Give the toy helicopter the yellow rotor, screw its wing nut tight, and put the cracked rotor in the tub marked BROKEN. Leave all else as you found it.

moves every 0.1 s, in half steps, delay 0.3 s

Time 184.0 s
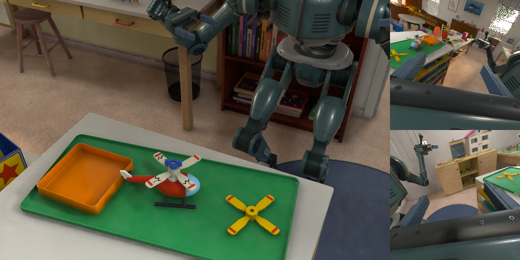C539 R505654561575507435435500424110e495704638 L624634508400507502502492600110e683701529

hold
B502499500
B508495501
B517489502
B527483504
B535478505
B541475505
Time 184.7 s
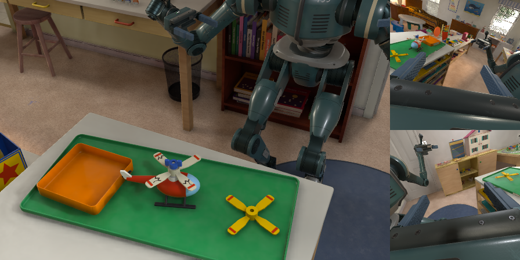C539 R503654560576507435435500424110e494704638 L622633507400507502502492600110e682701528

B547471506
B552468507
B555466508
B558464508
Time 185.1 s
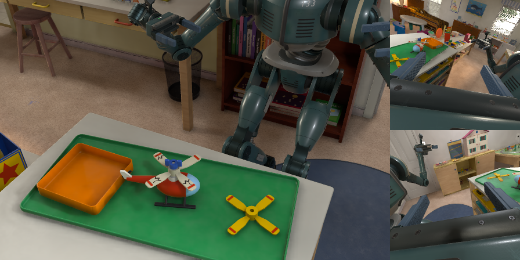C539 R488654550576507436436500423110e479704629 L607633499400507501500492600110e668701521

B559463508
B559463507
B556465507
B554467507
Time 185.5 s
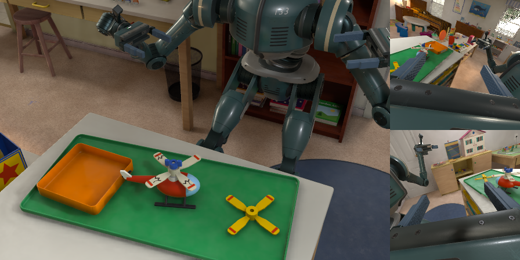C539 R464654534578507438438500422110e454704613 L585634485400507498498492600110e646701510

B549470507
B544472506
B538476505
B530481504
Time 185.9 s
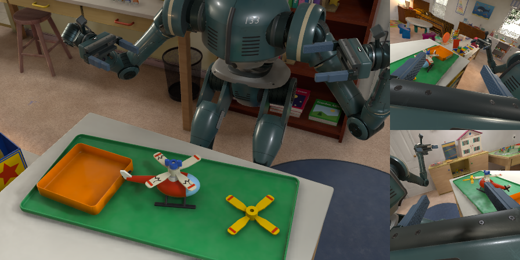C539 R441654518579507439439500421110e429704596 L563634472400507496496492600110e623701497

B522487503
B513492502
hold
hold
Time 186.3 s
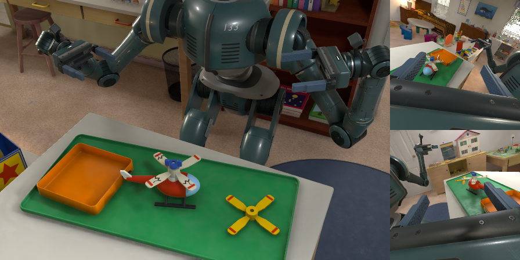C539 R426654507580507441441500420110e412704584 L549634463400508495494492600110e607701489

hold
hold
hold
hold
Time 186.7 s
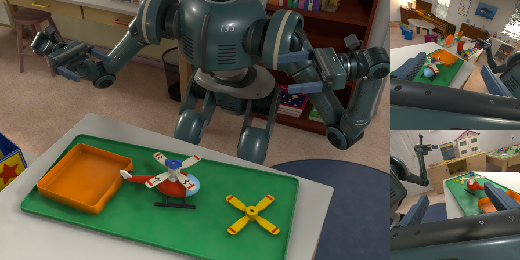C539 R425654506580507441441500419110e408704582 L547633462400507495494492600110e604701487

R504504494498500504460 L490504498496504496460
R508508488498500508460 L480510495490510492460
R511512480498500510460 L470516491486516486460
R515514476496500514460 L464520491482522485462
R519518469495498518460 L458520491480524483500
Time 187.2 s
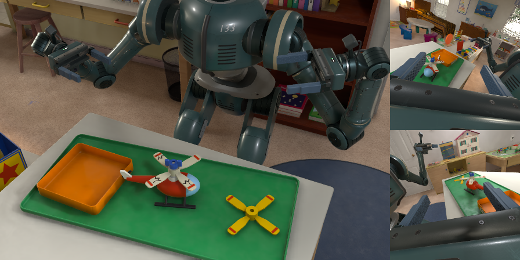C539 R425654505580508441441498419103e409704582 L546634462400509497496494600104e604701487

R521522465495498520466 L456520489477524481500
R521524463495500520500 L456522487477524481500
R521522463495500520500 L458524487480524483500
R523522463495500520500 L460522487480522483500
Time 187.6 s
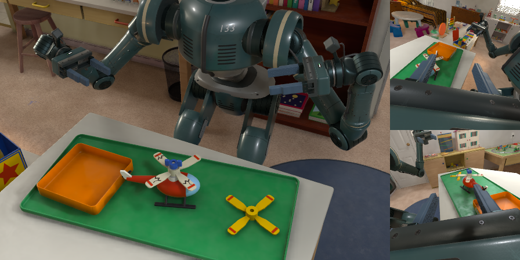C539 R429658499579515441442489419067e408704579 L538638460403521511513508599068e604696481

R523522463495500522500 L460522487477522481500
R521522463495500522500 L458522487477524481500
R519522461495500522500 L458522487479524481500e477462463
R521524461495500522500 L460522487479524481500e483458466
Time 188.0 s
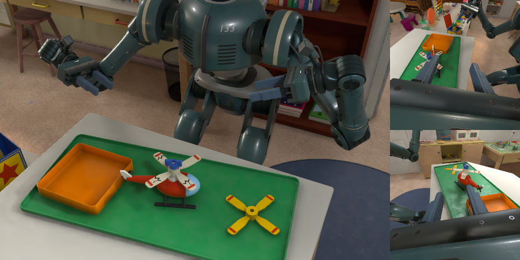C539 R433663491576525441445478420046e407703575 L528643457410537523532520593062e602689474

R523522463495500520500 L460522485478522483500e485454468
R521522463495498520500 L460522485478522483500e485452470
R521522463495498522500 L460522485480524483500e479450471
R521522461495500522500 L462522483479524481500e469454471
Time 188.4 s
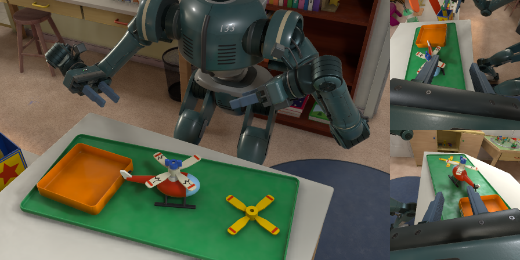C539 R438668483572535440450466420046e406701570 L519648455422554531552528581062e597680465

R521522461495500520500 L462524483477522481500e467454473
R519522463495500520500 L460522485478524483500e467450475
R521522463495500522500 L460522483480524483500e467446477
R521522463495500522500 L462520483480524483500e463446479
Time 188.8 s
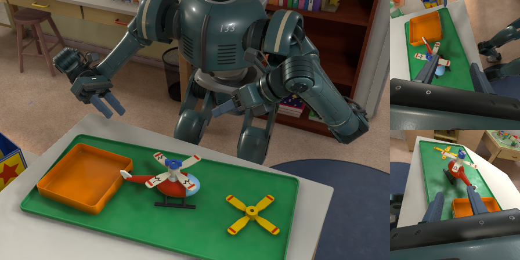C539 R443673475566544439457455422046e406700564 L511652451436569534569532565062e592670459

R521520461495500520500 L461520481477522481500e457446481
R519520461495500520500 L459520481478522483500e460446485
R521522463495500522500 L460522483478524483500e456444487
R521522461495498522500e504496484 L461522481477524481500e452450491
